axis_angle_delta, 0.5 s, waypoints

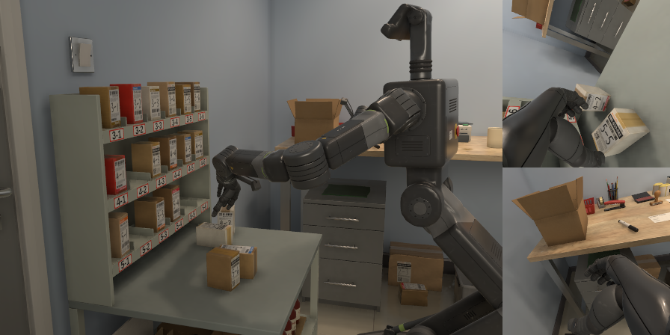R 449 -421 961, 77 0 -64, 0 -100 0, 75, tips 15 2 124, 21 92 125, 4 92 125, -13 92 122, -27 90 109. L 537 316 822, 46 7 -88, -15 99 0, 75, tips 15 -1 124, 21 -91 125, 3 -91 125, -12 -92 121, -28 -93 108. Base. Camera -278 1477 1237, 51 -84 -19, -86 -52 -1

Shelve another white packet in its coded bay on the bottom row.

right position: 0.0 0.1 0.0; rotation: -0.76 -0.64 0.03 0.1; gripper: 7.5; thumb: 0.0 0.0 0.0; index: 0.0 0.0 0.0; middle: 0.0 0.0 0.0; ring: 0.0 0.0 0.0; little: -0.1 0.3 -0.1
left position: 1.4 0.6 -8.4; gripper: 7.5; thumb: 0.1 0.0 0.0; index: 0.0 0.0 0.0; middle: 0.0 0.0 0.0; ring: 0.0 0.0 0.0; little: 0.0 0.0 0.0
base: 0.0 0.0 0.0
